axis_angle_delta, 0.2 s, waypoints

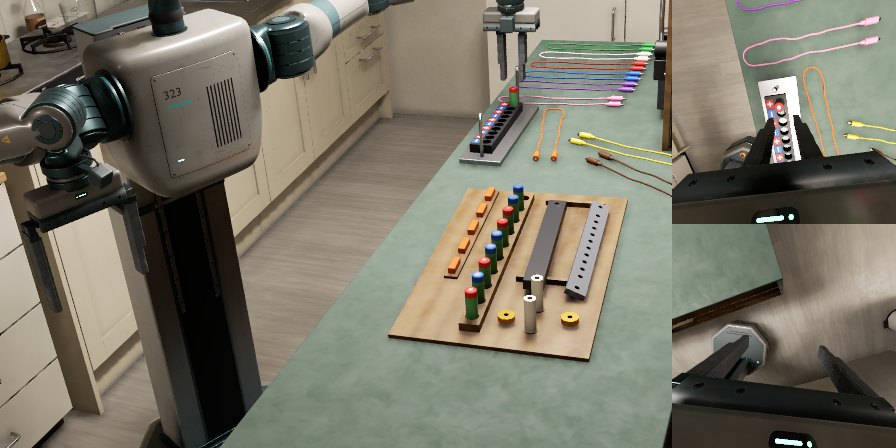R 456 -392 268, 0 0 -100, 0 -100 0, 128. L 90 883 124, 0 1 -100, 89 45 0, 35. Base. Camera 1668 -799 960, -73 50 -47, 61 78 -11

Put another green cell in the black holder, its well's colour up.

right position: 0.0 0.0 0.0; rotation: 1.00 -0.05 0.06 0.1
left position: 4.5 -4.8 1.9; rotation: -0.86 0.50 -0.01 0.2
base: 0.0 0.0 0.0
